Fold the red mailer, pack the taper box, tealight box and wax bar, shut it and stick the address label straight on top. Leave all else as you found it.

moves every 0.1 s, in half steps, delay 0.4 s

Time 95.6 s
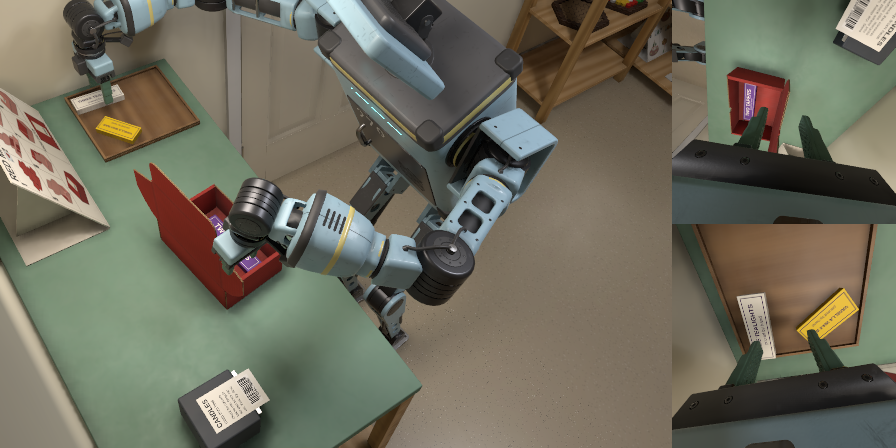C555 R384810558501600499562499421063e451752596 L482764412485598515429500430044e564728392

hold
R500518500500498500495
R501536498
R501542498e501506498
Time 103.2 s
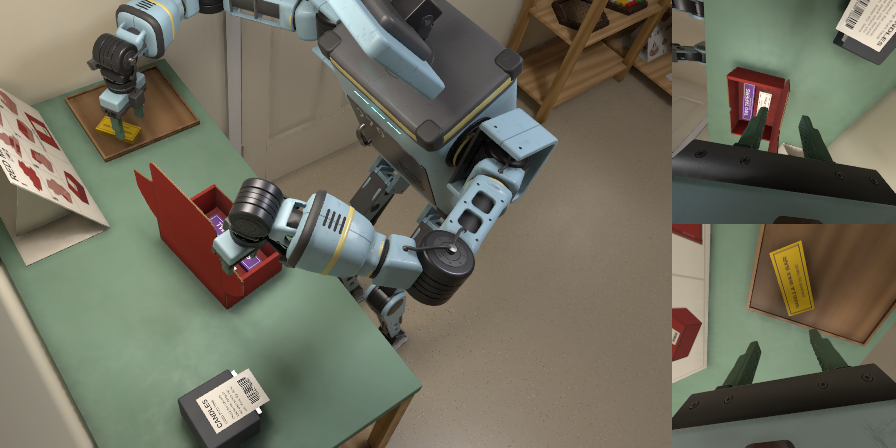C555 R407807529500600500536500593069e450751594 L482764412485598515429500430044e564728392

hold
R498500499
hold
R498508499500500500495
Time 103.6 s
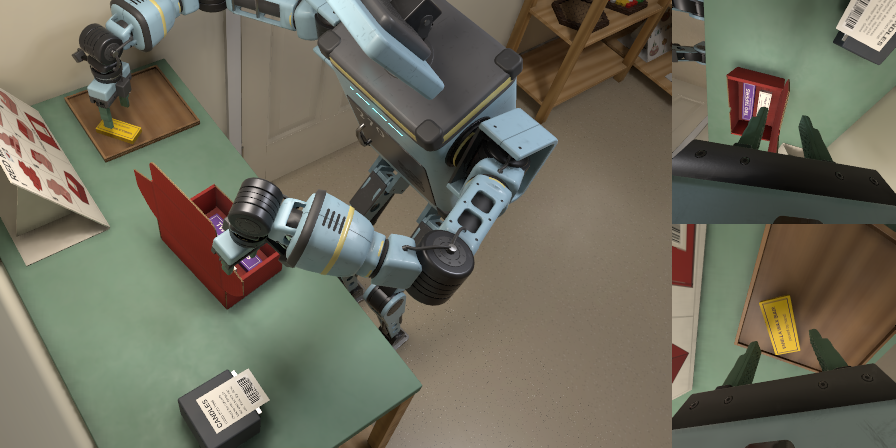C555 R398812541501600500530500596069e451752597 L482764413485598515429500430044e564728392

R498524499
R498538499
R496540498502502501500
R496540500
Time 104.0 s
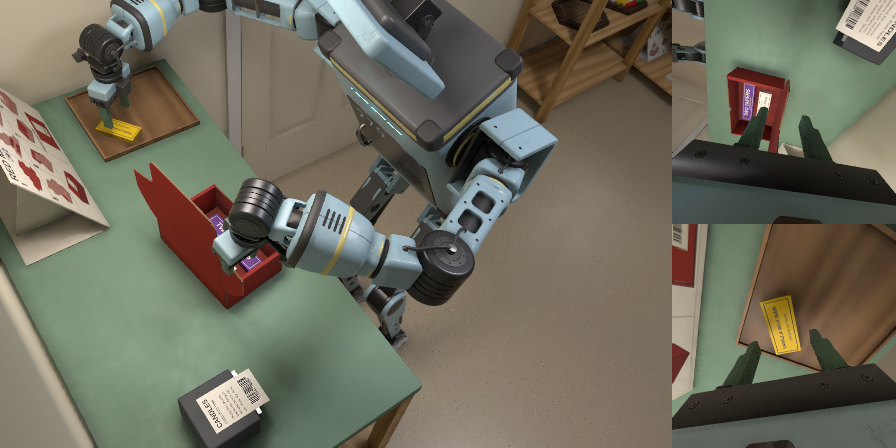C555 R398812541500600500530500595069e451752596 L482764412485598515429500430044e564728392

R496540500e500504496
R496530500499500502477
R498512499
hold
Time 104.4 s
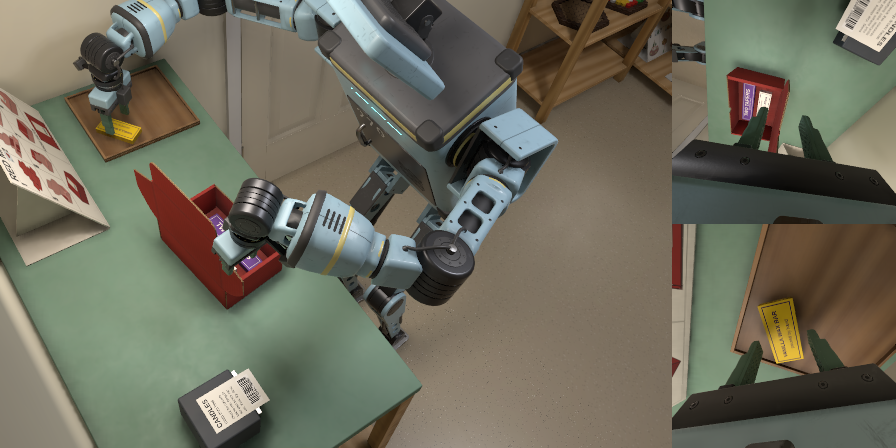C555 R397820540500600501530499595064e451755595 L482764412485598515429500430044e564728392

hold
hold
R500500500500502500492
R501480498
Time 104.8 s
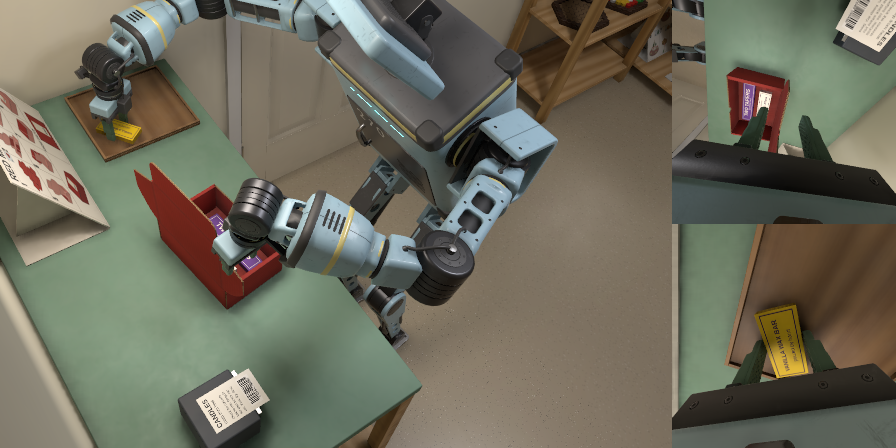C555 R397825540499600500530500595048e450756594 L482764412485598515429500430044e564728392

R502444496
R511422488500502500500
R526426471501506498500
R544440448501512498500
R559454427498518499500
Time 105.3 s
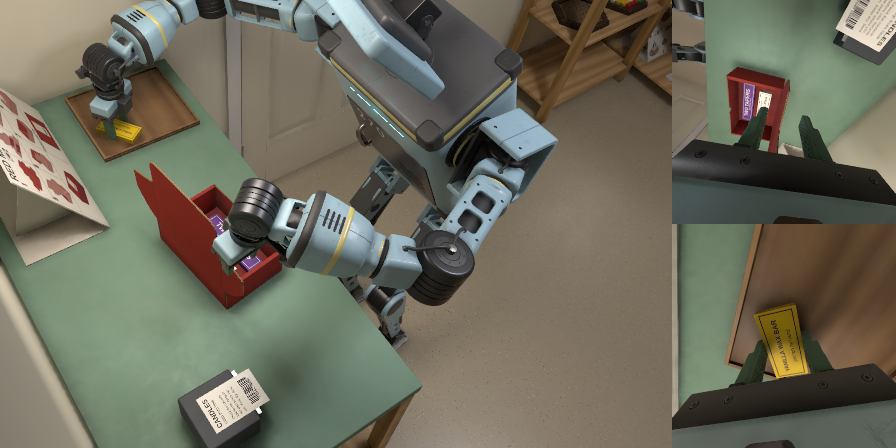C555 R397822540499600500531500595047e451754595 L482764412485598515429500430044e564728392

R570464415498524499500
R575468410501524498500
R577472407501524498500e482492448
R578476407501526498500
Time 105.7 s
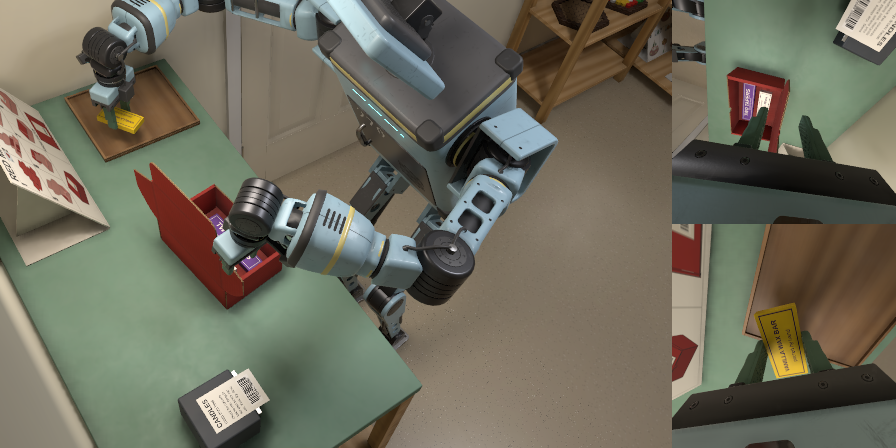C555 R404807531499600500538500593047e450751593 L482764412485598515429500430044e564728392

R578482407500522500500
R577488409500516500500
R577492411498512499500
R577498411498508499500
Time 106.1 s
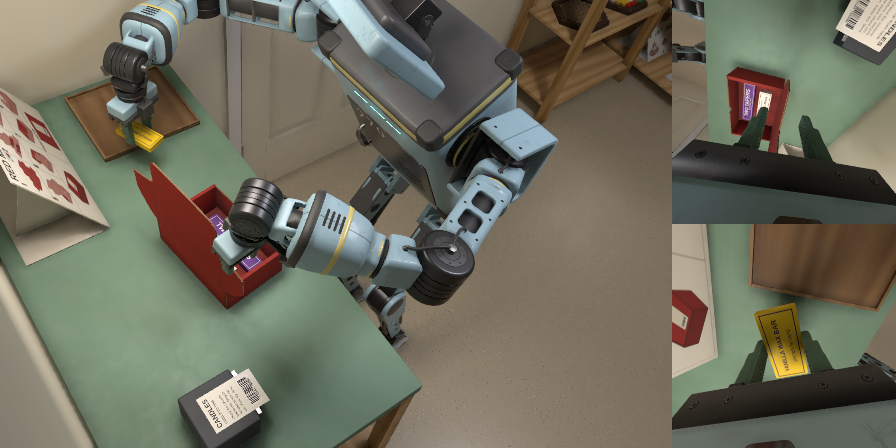C555 R420800511500600500555500584047e446750582 L482764412485598515429500430044e564728392

R578504412500508500500e495500417
R577506414500508500500
R576506413500508500500
R576508413500508500500
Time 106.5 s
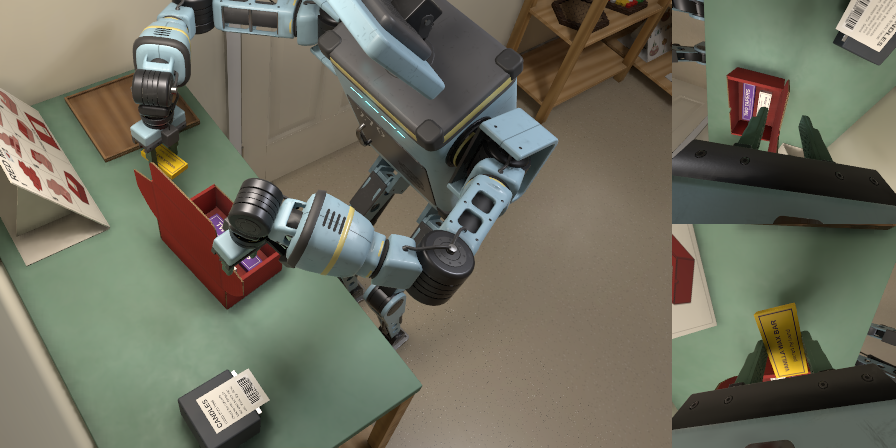C555 R438798491500600500564500577047e443751566 L482764412485598515429500430044e564728392

R578508412500508500500
R577508411498508499500
R559506431498506499500
R527504469
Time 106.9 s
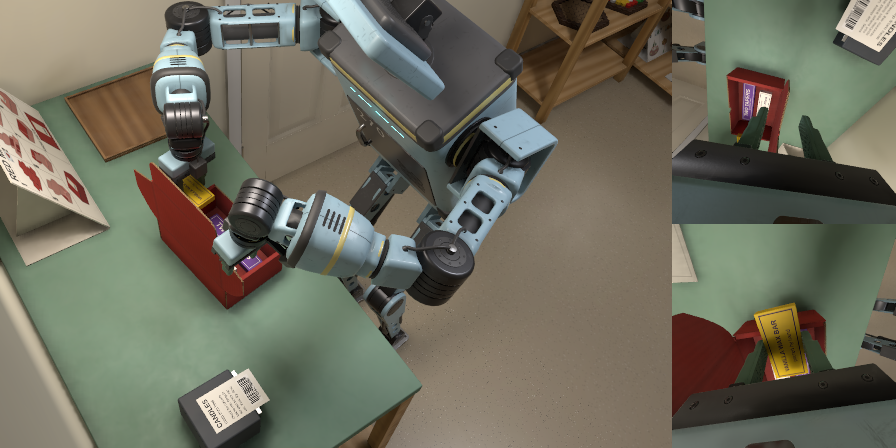C555 R455799472499600501569500573047e445752545 L482764412485598515429500430044e564728392

R504500496
hold
hold
hold
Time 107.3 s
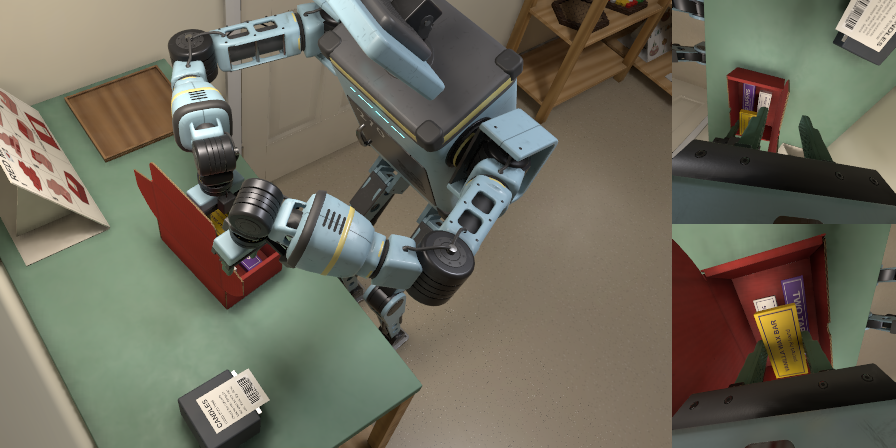C555 R470801455500600500572500569047e449753530 L482764412485598515429500430044e564728392

R500542500
R498582499
R498590499
R498570499
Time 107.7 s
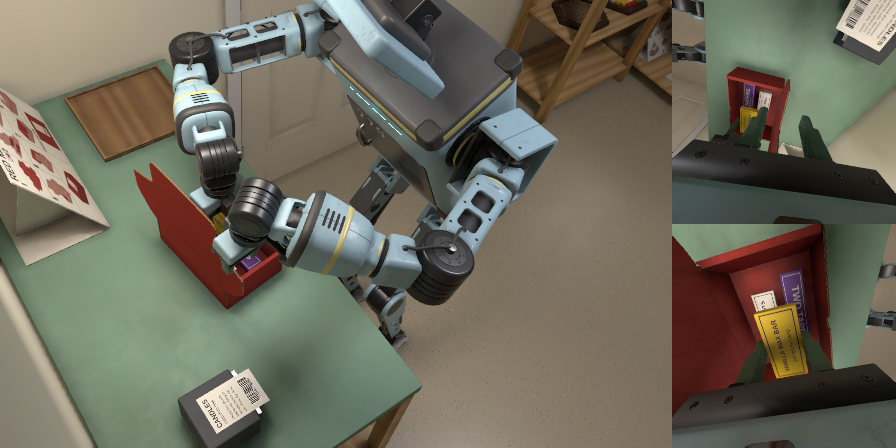C555 R469801456500600500572500569047e449753530 L482764412485598515429500430044e564728392

R500548500
R502530501500500500510
R500514500500500500507
hold
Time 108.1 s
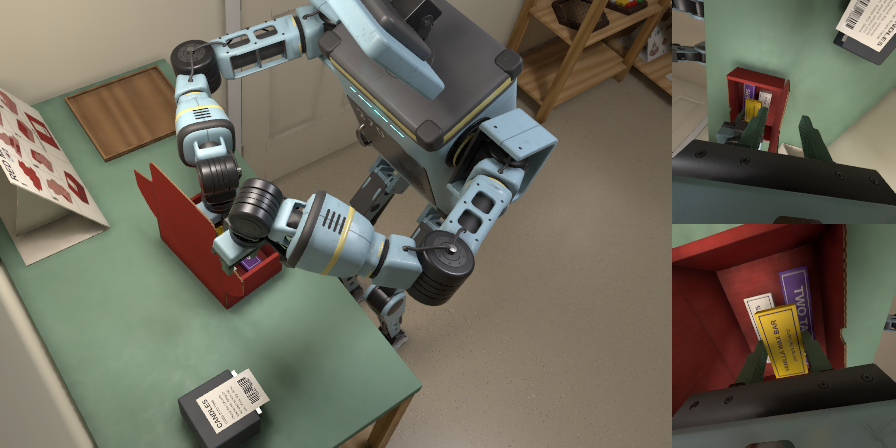C555 R469814456500600500572500569047e450760531 L482765412485598515429500430044e564728392

hold
R500492500
R499450502
R496408504500500500490e489448504
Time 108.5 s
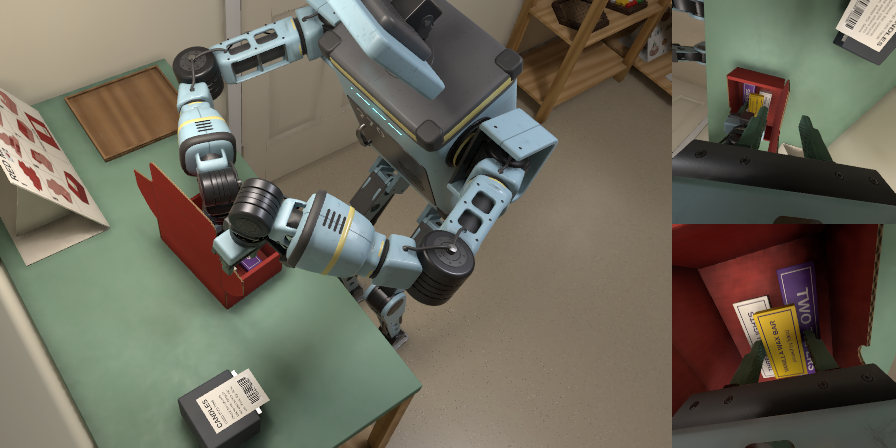C555 R469822456500600500572500569054e451764531 L482764412485598515429500430044e564728392

R483396516498500499500
R470406532496500496500
R451422549490500488500
R435432561487500487500
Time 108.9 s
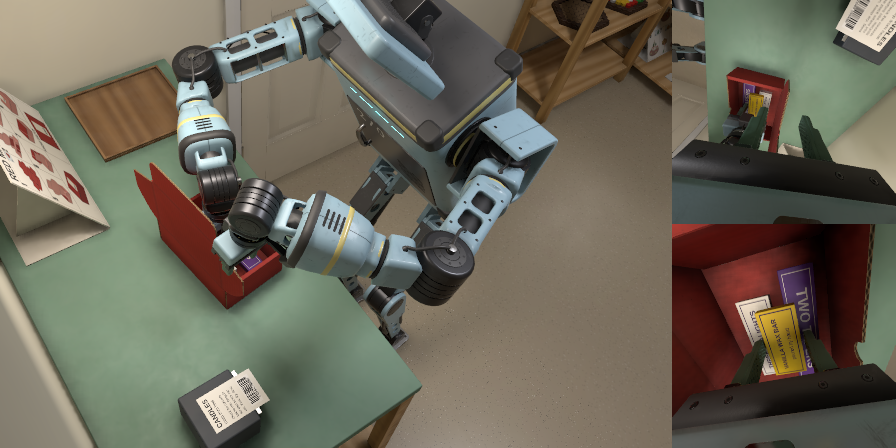C555 R469815456500600500572500569047e449758531 L482764412485598515429500430044e564728392

R427438568487500487500
R426440570485500486500
R427442564485500486500
R430444554487500487500
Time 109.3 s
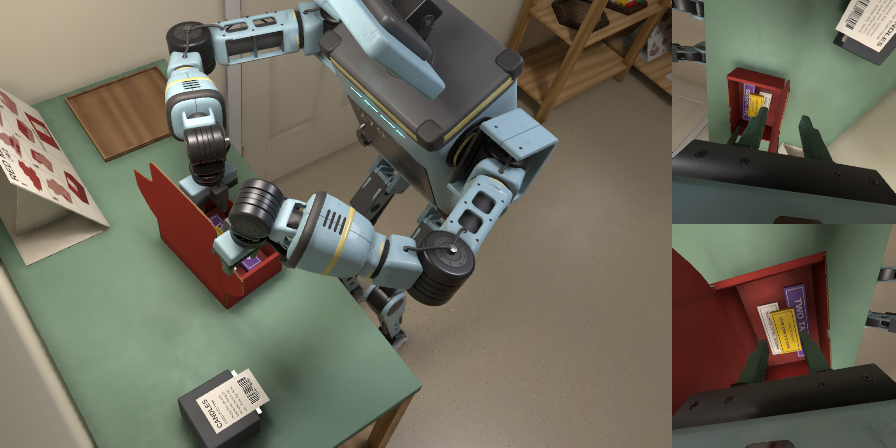C555 R462797462504600496572500569044e446751540 L482765412485598515429500430044e564728392

R435446534490500488500
R442450513495500493500
R450458488502500501500
R457464469505500507500
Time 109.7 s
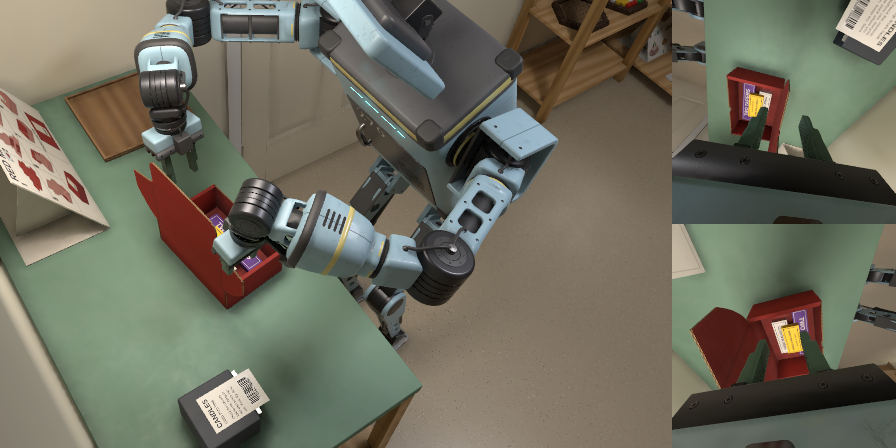C555 R446783477514598484572501569044e443749561 L482764412485598515429500430044e564728392

R462466451509500509500
R468470443509500509500
R481482461
hold
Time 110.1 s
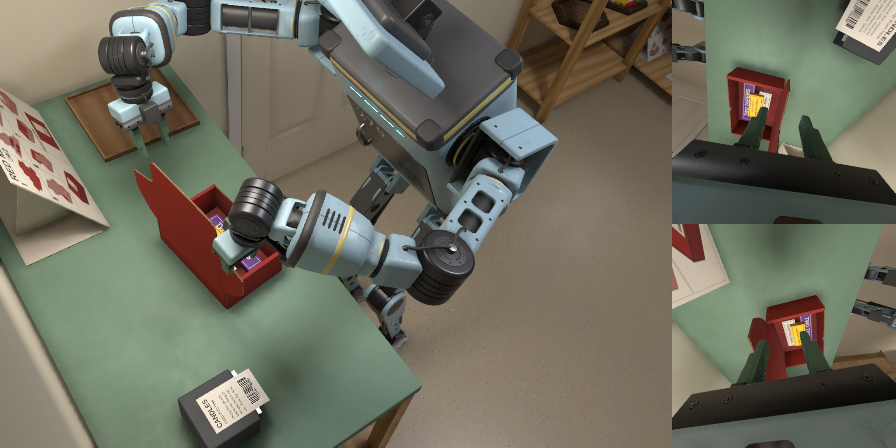C555 R433773481520596480572499569044e443745562 L482764413485598515429500430044e564728392

hold
hold
R505520491 L493520505
R511540483 L487540512
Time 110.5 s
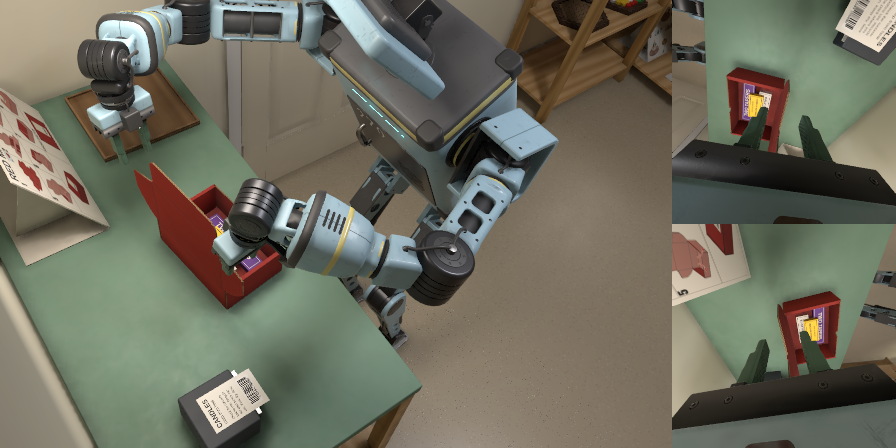C555 R426766471515598485572499569044e444738547 L482765412485598515429500430044e564728392

R514548482 L486548515
R513546484 L484544514
R513544484 L484544514500502500500
R510542485500500500460 L487542513500502500460
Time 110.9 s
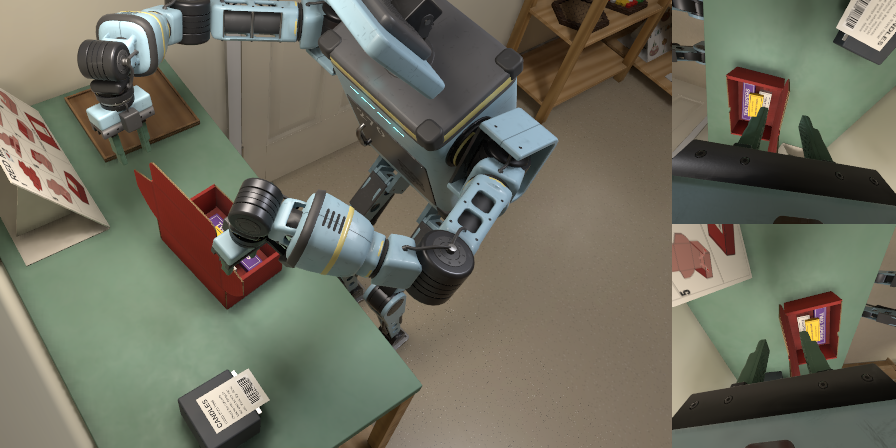C555 R427769470514598485572500569044e444741547 L481767413485598515429500430044e563730392

R505526491500500500460 L492526507500500500460
R504508497500500500460 L498508504500500500465
hold
hold
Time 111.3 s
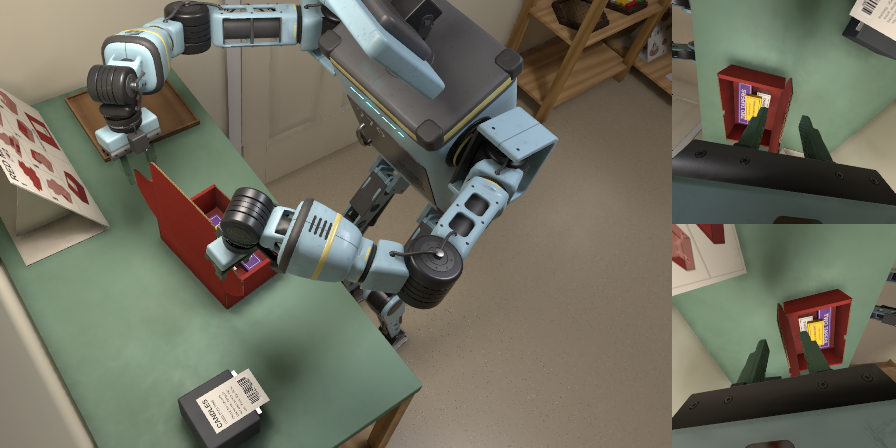C555 R430779466514598485572500569044e444745546 L478777417486598515428500431042e560735393

R497500501
R497500501500502500500 L500500500500496500500
R503500504499518502500e497494514 L503500504500482500500
R508500506499536502500 L506500505500466500500
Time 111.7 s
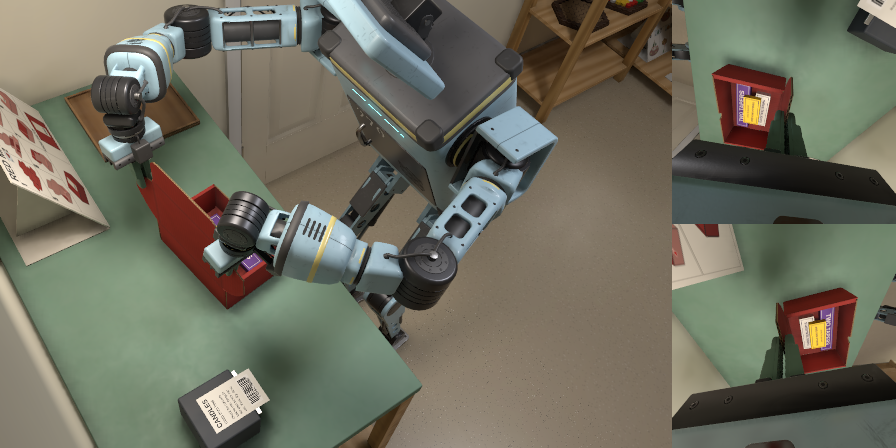C555 R430782466514598485572500569002e444746546 L477779417485598515428500431002e560736393

R512500508500550500500 L508498511500452500500e512484495
R514500507500558500500 L511498514501440498500e511478496
R517500506500564500500 L509500518501434498500
R520502505500568500500 L506500519500432500500
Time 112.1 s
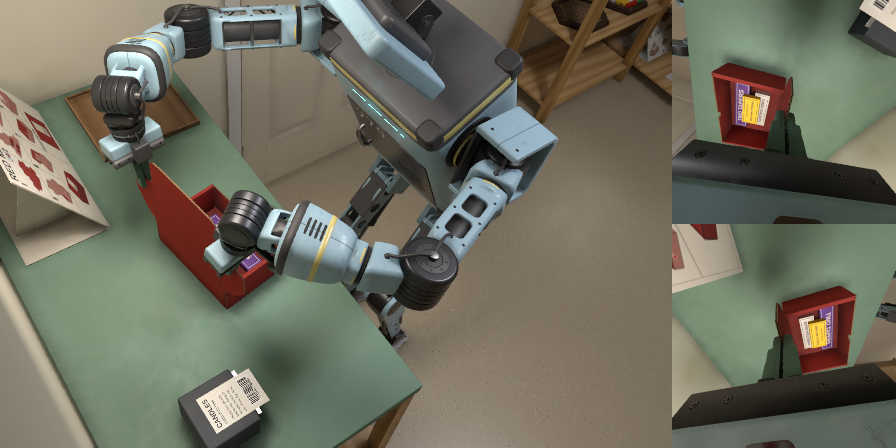C555 R431782466514598485576500565002e444745547 L477780418484598514432500426002e560735393

R521502504500570500500 L502498519501432498500
R520502501501570498500 L498498521501432498500
R520502497501568498500 L498500521501432498500
R522502493501566498500 L495500522500430500500
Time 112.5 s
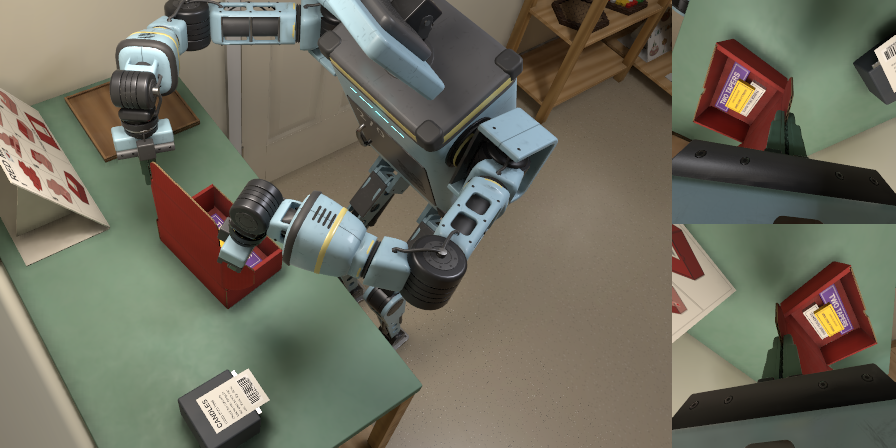C555 R434782467505598480596500528002e443746553 L479780421480598506469500405002e563732392

R521502490501566498500 L492500521500432500500
R519502489500562500500 L489498521498438499500
R520504492497554501500 L492500521496446503500
R521506495493544505500 L495504522494456508500
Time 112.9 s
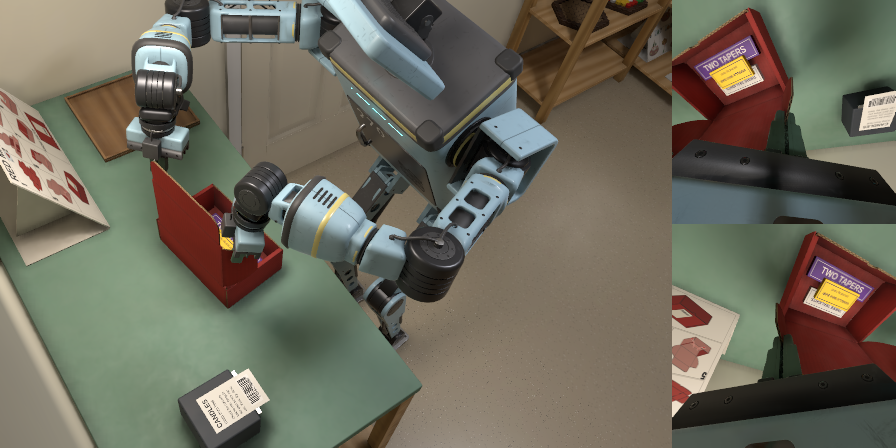C555 R438781468494598480597500475002e443746554 L480779424479598496520500402002e560728394

R525510504485528512500e498502517 L505508525487472516500e494482512
R527516514478512520500 L512512529479488523500
R530524520475502528500 L519518532473500527500
R531528523474496529500 L522522531468506528500
